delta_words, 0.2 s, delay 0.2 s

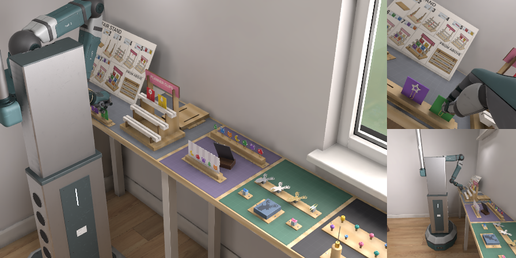R -406 1361 2291, 3 95 33, 75 -24 62, 0, tips 15 40 125, 16 55 126, 6 44 74. Base. Camera 2245, 0 54 84, 100 1 0

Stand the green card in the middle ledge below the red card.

R up 4 open 1t500503499i500499499m500500498 B500500500
